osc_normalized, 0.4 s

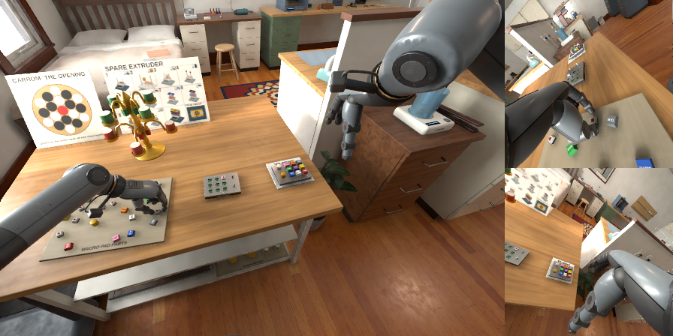R 493 -154 1142, 0 0 -100, 100 0 0, 96, tips 17 -13 122, 29 106 124, 6 107 125, -18 107 121. L 482 341 826, 0 -4 -100, -52 85 -4, 9, tips 17 -29 123, 25 -64 125, 6 -44 75, -13 -40 66. Camera 131 5 1405, 69 5 -72, 7 -100 0

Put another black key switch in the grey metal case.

[0.000, 0.000, 0.000, 0.000, 0.000, 0.000, -1.00, 0.000, 0.000, 0.000, 0.000, 0.000, 0.000, 0.000, 0.000, 0.000, 0.000, 0.000, 0.000, 0.002, 0.000, 0.006, 0.000, 0.000, 0.000, 0.92, 0.001, -0.021, 0.002, -0.001, 0.031, 0.004, 0.000, 0.000, 0.000, 0.000, 0.000, 0.000]
